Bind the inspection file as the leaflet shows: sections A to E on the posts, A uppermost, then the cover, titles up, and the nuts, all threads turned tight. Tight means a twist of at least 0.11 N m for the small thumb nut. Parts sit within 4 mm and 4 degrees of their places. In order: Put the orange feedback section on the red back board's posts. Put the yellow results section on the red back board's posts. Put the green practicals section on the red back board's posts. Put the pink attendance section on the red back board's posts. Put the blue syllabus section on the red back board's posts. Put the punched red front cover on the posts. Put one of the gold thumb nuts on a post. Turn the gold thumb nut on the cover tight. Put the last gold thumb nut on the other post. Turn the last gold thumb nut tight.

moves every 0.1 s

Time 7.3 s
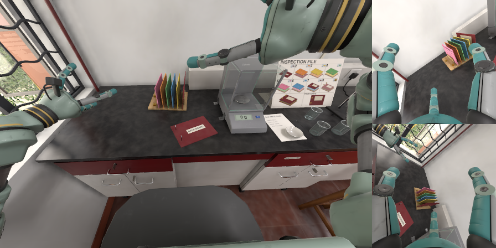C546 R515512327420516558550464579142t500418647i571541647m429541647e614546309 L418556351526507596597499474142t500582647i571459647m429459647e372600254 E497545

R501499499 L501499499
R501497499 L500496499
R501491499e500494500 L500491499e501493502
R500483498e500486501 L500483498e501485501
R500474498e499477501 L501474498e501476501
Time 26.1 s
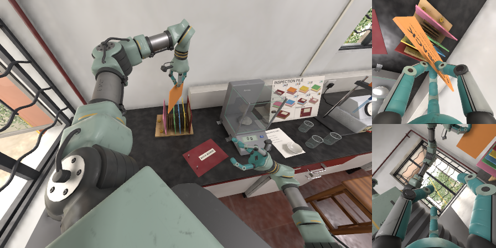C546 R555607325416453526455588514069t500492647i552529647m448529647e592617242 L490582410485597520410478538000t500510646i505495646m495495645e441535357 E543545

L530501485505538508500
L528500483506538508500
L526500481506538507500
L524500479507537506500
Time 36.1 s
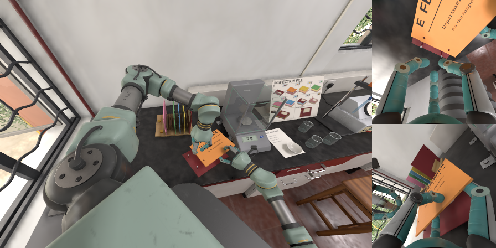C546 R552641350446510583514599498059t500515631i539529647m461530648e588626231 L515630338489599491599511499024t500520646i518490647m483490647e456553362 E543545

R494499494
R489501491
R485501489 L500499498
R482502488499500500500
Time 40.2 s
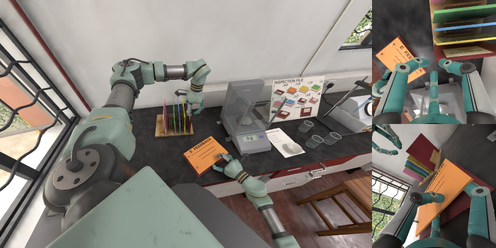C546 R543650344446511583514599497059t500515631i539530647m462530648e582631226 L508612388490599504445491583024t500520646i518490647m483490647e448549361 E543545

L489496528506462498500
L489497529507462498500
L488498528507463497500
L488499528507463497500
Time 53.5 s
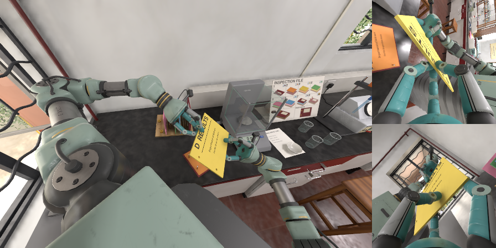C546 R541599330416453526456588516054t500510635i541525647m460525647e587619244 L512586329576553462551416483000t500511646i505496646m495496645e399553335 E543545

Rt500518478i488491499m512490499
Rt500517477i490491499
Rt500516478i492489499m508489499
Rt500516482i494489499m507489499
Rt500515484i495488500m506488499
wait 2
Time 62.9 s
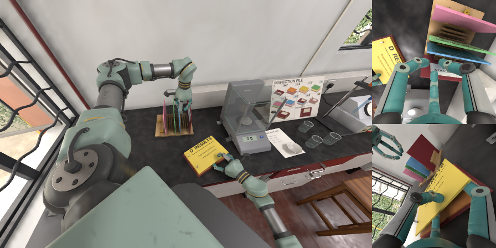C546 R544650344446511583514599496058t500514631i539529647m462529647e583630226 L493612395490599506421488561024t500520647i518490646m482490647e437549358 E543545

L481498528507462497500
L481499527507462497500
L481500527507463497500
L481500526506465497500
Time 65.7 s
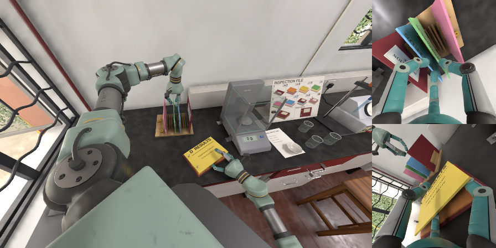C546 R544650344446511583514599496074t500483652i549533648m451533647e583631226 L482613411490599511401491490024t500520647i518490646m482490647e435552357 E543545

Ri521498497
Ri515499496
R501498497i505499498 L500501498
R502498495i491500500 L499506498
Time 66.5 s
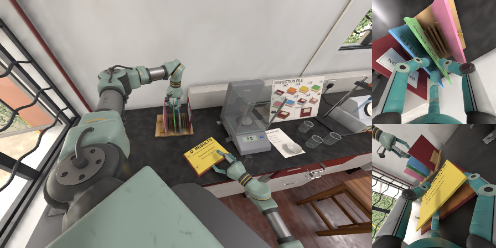C546 R546650341446511583514599496078t500483652i555533646m451534647e585631223 L482620412490599511401491489024t500520647i518490646m482490647e435554357 E543545

R510498484 L498519500
R510498484 L498514499
R510498484 L499508499
R510498484
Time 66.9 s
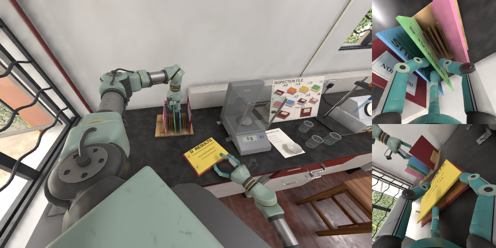C546 R550649336446511583514599496078t500483652i555533645m451534647e587631218 L481625412490599511401491489024t500520647i518490646m482490647e436557358 E543545

R508498485
R506499488t500504498m499498500
R504499492t500506497m498497500
Rt500507496
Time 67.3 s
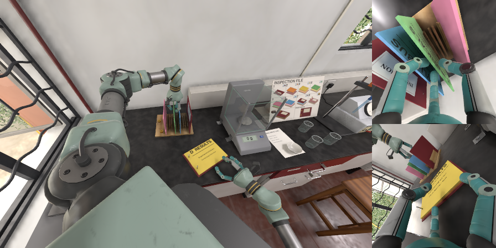C546 R552649333446511583514599496075t500487650i555533645m450531647e589631214 L481625412490599511401491489024t500520647i517490646m482490647e436557358 E543545

Rt500505497
Rt500503498
Rm499499500
Rt500501499
R500497498 Lt500495500i496502500m505502500
R501492497
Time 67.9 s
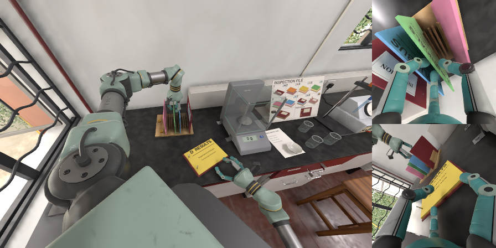C546 R552649333446511583514599496072t500492647i555533645m449530647e589631214 L481625412490599511401491489021t500518647i516491647m484491647e436557358 E543545

R502485495500499501500 Lt500495500i496502500m505502500
R503476492501498502500 Lt500495500i496502500m505503500
R504469490502496504500 Lt500495500i496502500m505503500
R502465488505492507500 Lt500495500i496502500m505503500
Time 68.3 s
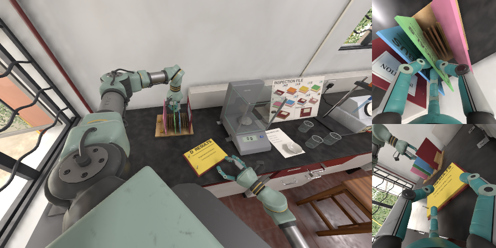C546 R553642331444508582512599498072t500492647i555533645m449530647e593629213 L481625412490599511401491489010t500512647i512493647m489493647e436557358 E543545

R501463489507487511500 Lt500499500i496502500m501501500
R499463490509483515500 Lt500500499i495503500m500501499
R500463491510480517500 Li495503500
R501462492511479518500 Li495504499
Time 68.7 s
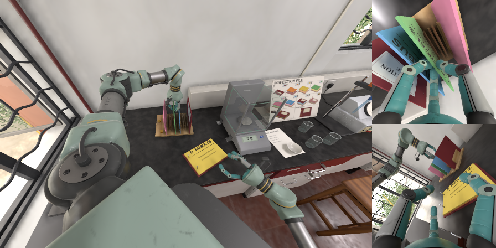C546 R552630328429491570495600507072t500492647i555533645m449530647e593628215 L481625412490599511401491489007t500513647i508494648m490494647e436557358 E543545

R502462493511479518500 Lt500497499i498502498m503502499
R504462495510478518500 L500497498t500488495i487509491m514508492
R505462496510478517500 L501494498t500479488i477514481m524514482
R506462497509477516500 L503487498t500475484i473517475m527516477
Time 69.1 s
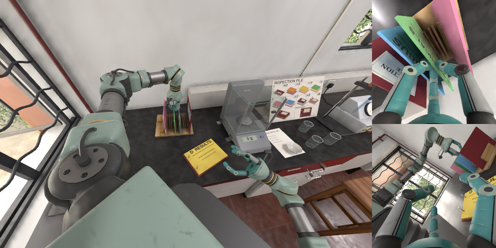C546 R553618326418469549473595514072t500492647i555533645m449530647e593625226 L481625412490599511401491489001t500511646i505496646m494496645e436557357 E543545

R507464498509478515500 L505478499i474517477
R506470498507482512500 L507468499i474517477
R505477498505487509500 L508459499
R503486498503492505500 L507449498
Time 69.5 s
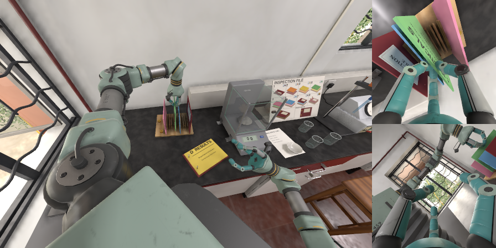C546 R555608325416455530458589514072t500492647i555533645m449530647e593618238 L483615412490599511401491489000t500510646i505495645m494495645e436554358 E543545

R501492498502496503500 L505440497e509472502
L503432497e508467500
L502430497500501501500
L504434498500503501500t500477486
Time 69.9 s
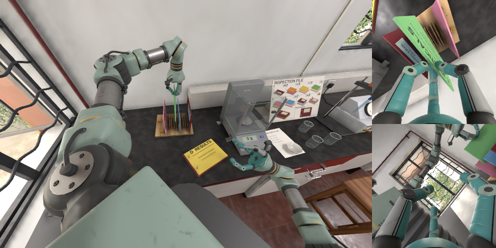C546 R556607325416453527456588514072t500492647i555533645m449530647e592617241 L484594412490599511401491490000t500510646i505495645m494495645e438544358 E543545

L508443498500508503500
L516461497500517505500
R500498498 L524477496501526507500
L529491494502533509500
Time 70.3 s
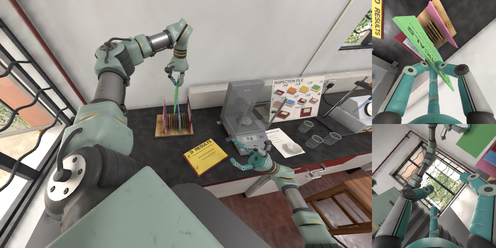C546 R555607325416453527456588514072t500492647i555533645m449530647e592617241 L490582412487598514401486510000t500510646i505495645m494495645e443535358 E543545

L532497492503536509500
L531500490503537509500
L530500487504537509500
L527500485505538509500
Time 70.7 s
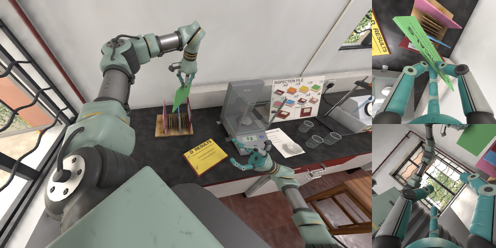C546 R555607325416453527456588514072t500492647i555533645m449530647e592617241 L500582410485596523416475548000t500510646i505495645m494495645e448533359 E543545

L525500482506538508500
L523501480506538507500
L521501479507537506500
L518501477508537505500
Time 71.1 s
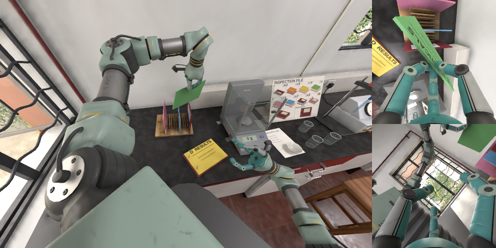C546 R555607325416453527456588514072t500492647i555533645m449530647e592617241 L507583404490593536446464576000t500510646i505495645m494495645e448533358 E543545

L516501476508537505500
L514501474509538504500
L512501473509538503500
L509500471509538501500
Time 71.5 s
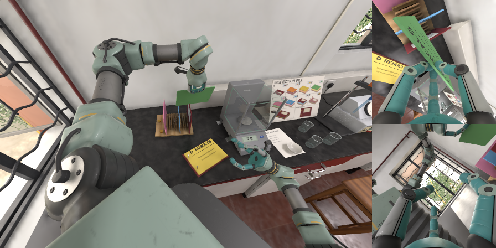C546 R555607325416453527456588514072t500492647i555533645m449530647e592617241 L513584397504588547484454587000t500510646i505495645m494495645e442534358 E543545

L507501470509537500500
L504501469509537500500
L503501469510537499500e467511490
L501501468509538498500
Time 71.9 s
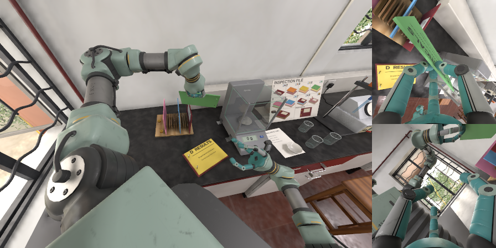C546 R555607325416453527456588514072t500492647i555533645m449530647e592617242 L515585388525583550520445581000t500510646i505495645m494495645e432538355 E543545

L500501467509538496500
L498501466508538495500
L497501465508537494500
L496501464508537494500
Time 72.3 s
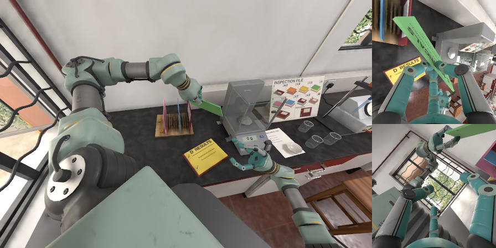C546 R556607325416453527456588514072t500492647i555533645m449530647e592617242 L515586377549577542548436560000t500510646i505495645m494495645e418544349 E543545

L496501463507538493500
L496500461506538492500
L496500459505538492500
L495500457504538491500
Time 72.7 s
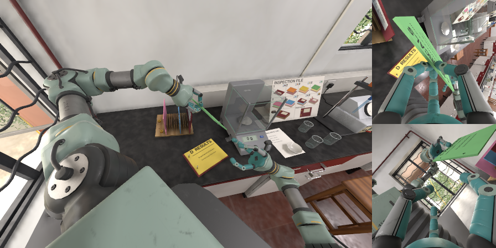C546 R556607325416453527456588514072t500492647i555533645m449530647e592617242 L515586364569570521563429531000t500510646i505495645m494495645e406550341 E543545

L495500454503538491500
L495500451502538490500
L495500447501538490500
L496500443499537490500
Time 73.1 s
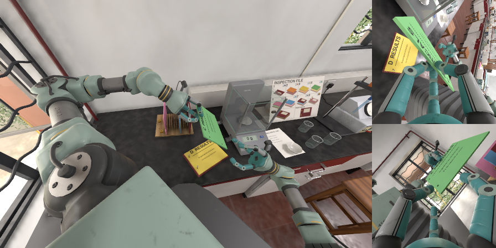C546 R556607325416453527456588514072t500492647i555533645m449530647e592617242 L513586347578562491562422502000t500510646i505495645m494495645e400553335 E543545

L496499442498536490500
L497499449498530492500
L498499460498522494500
L499499475499513497500
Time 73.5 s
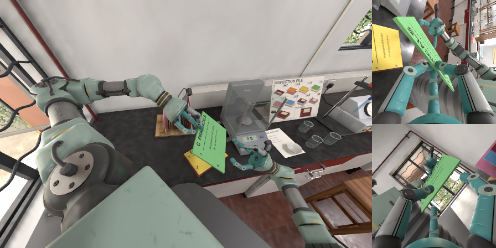C546 R556607325416453527456588514072t500492647i555533645m449530647e592617242 L513586331576555466553416484000t500510646i505495645m494495645e399554335 E543545

hold
hold
hold
hold
R494496500
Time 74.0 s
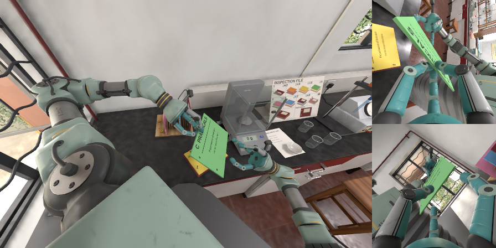C546 R556607325416453527456588514072t500492647i555533645m449530647e592617242 L512586329576554463552416483000t500510646i505495645m494495645e399554335 E543545

R487493502501499500500
R478488505501498500500
R472485506501498500500
R470483507
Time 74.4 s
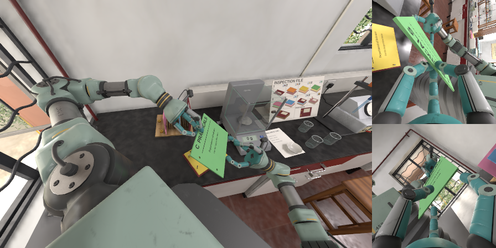C546 R550605327415453526455588514072t500492647i555533645m449530647e590617243 L512586329575554463552416483000t500510646i505495645m494495645e399554335 E543545

R471483506501499500500
R476485505m500500499 L500498498
R483489503
R490493501
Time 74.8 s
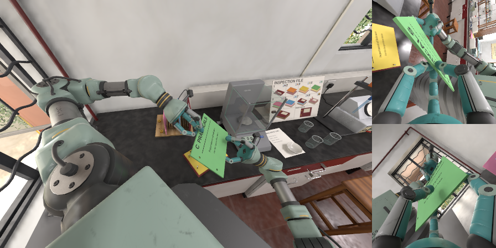C546 R542600329415453524455588515072t500492647i555533645m449530647e587618245 L512586329576554463552416483000t500510646i505495645m494495645e400554335 E543545

hold
hold
hold
Rt500511493i494494500m509495500
Rt500524483i486490501m514492501
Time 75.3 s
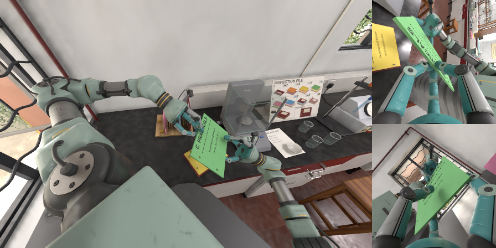C546 R540600330415453524455588515069t500494646i554532645m450529646e587618245 L512586329575554463552416483000t500510646i505495645m494495645e399554335 E543545

Rt500523482i486491501m514492500
Rt500521480i487494501m512493500
Rt500518478i488493500m512491499
Rt500517478i488491500m512490499
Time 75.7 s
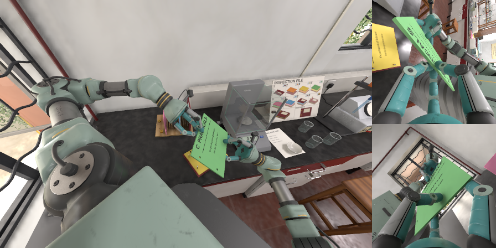C546 R540599330415453524455588515058t500513632i542528646m461527647e587619245 L513586329576554463552416483000t500510646i505495645m494495645e400554335 E543545

Rt500516477i491490500m509489499
Rt500516478i493490500m507489499
Rt500516483i495490500
Ri496490500m506488500
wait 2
Lt500483490i480514484m520513485
Lt500494497i493505496m507505496
Lt500501500i501500500m499500500
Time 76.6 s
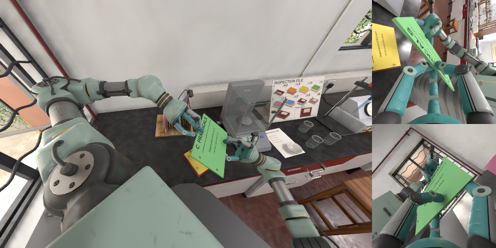C546 R541599330416452524454588515059t500514631i541530647m461529647e587619245 L512587329575554463552416483002t500511646i505494646m494495645e399554335 E543545

Lt500502500i502499500m498499500
Lt500503499i502499499m497499499
Lt500504499i503499499m497499499
Lt500507500i511497500m491498500
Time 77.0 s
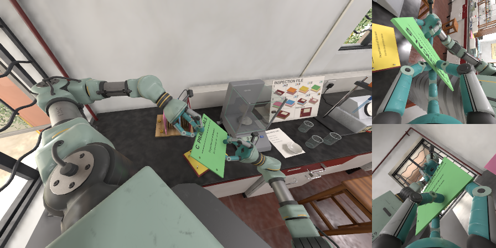C546 R541600330416452524455588515060t500515631i541530647m461529647e587619245 L512586329576554463552416483010t500514645i507491645m491491645e399554335 E543545

Lt500506501i513498500m490498501
Li513498501m489498502
Li510500501m491499502
hold
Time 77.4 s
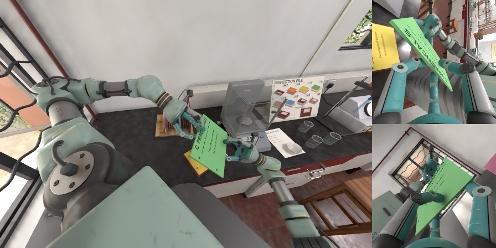C546 R540600330415453524455588515060t500514631i541530647m461529647e587619245 L512586329576554463552416483028t500519646i521488646m480488647e399554335 E543545

hold
R500498498 Li502502500m498501500
R501499498 L499498499i500502500m500502500
R503501497 L497496500i499503500m501502500
R508504496 L492492502m502502500
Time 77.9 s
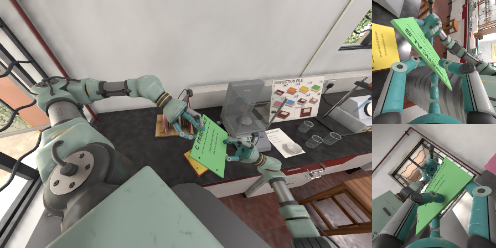C546 R541600330415453524455588515060t500515631i541530647m461530647e587619245 L512586330576554463552416483030t500520646i522488647m478489647e399554335 E543545

R512508495 L487489505500500501500i497503500m503502499
R513514496499503498500 L483492507500500504500i497503500m503502499
R512519499497507496500 L482500509501499510500i496503500m503500500
R508526504495513492500 L484514509501498518500i497500500m502500500
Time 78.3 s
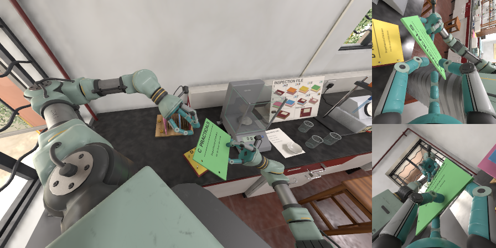C546 R545605329415455529458590515061t500515631i541530647m461530648e588619244 L506585333572558463557419483025t500520646i519491647m482490647e397554333 E543545

R505531509493517489500 L487526510502496526500
R503535514492520487500 L492536509503495532500
R503537517492522486500 L497541509504493534500
R504537519491522485500e497510487 L503545507506492535500e546486537
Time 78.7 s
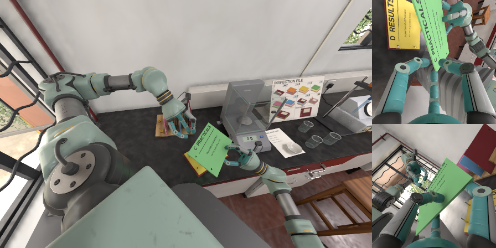C546 R546618335419471551475596515061t500515631i541530647m461530648e588623236 L503598336550581468581444485024t500520646i517490647m482490647e403552339 E543545

R505537520491522484500e499509484 L509547505507492534500e556484541
R507537520490522483500 L514548503508491534500
R508537521491521483500 L519550502509491533500
R509536522490521483500 L525552500510490533500
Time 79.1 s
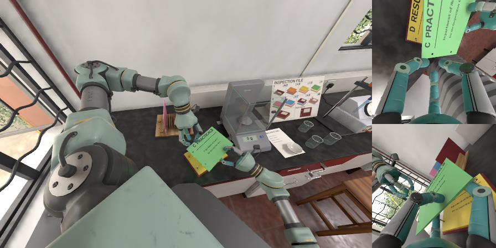C546 R548631343430493571497600507061t500516630i541531647m461530648e588626231 L507615338518596479598480491024t500520646i517490647m482490647e423547353 E543545

R510533523491519484500 L528551499511491531500
R509526519492516487500 L526544498510492525500
R508519514495512490500 L521533497508494518500
R504510507497507494500 L512518497505497510500
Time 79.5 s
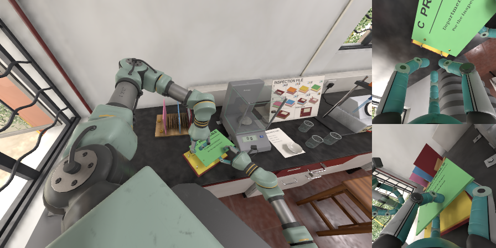C546 R551641350444508582512599498061t500515630i541531647m461530648e587625231 L514629338492599489600508499024t500520646i517490647m482490647e452547361 E543545

hold
L501501498
hold
hold
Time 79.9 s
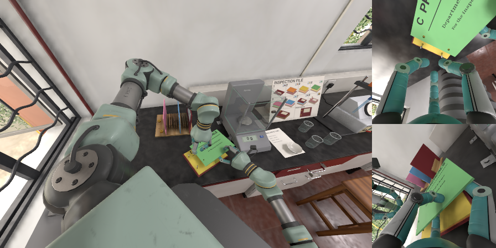C546 R552642351445510583514599497061t500515630i541531647m461530648e588625232 L515630338489599490599511500024t500520646i517490647m482490647e457548362 E543545

hold
hold
hold
hold
hold
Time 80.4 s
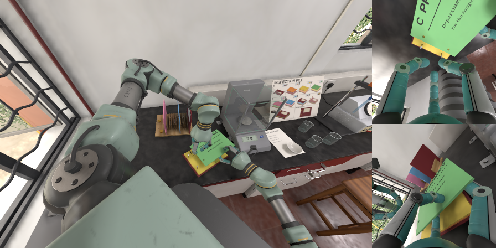C546 R552642351445510583514599497061t500516630i541531647m461530648e588625232 L515630338490599490599511500024t500520646i517490647m482490647e457548362 E543545

hold
R497498496
R494499494
R489499490
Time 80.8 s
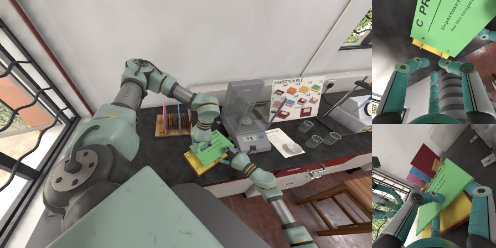C546 R551642350445510583514599497061t500515630i541531647m461530648e588625231 L515630338490599490599510500024t500520646i517490647m482490647e457548362 E543545

R485500488
R482500486500500500500
R482500486
R485499487
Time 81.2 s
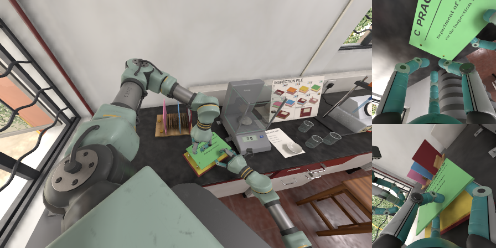C546 R545642346445510583514599497061t500516630i541531647m461530648e588627228 L515630338490599490599510500024t500520646i517490647m482490647e457548362 E543545

R488499490
R493499493
R496500496
R499502498
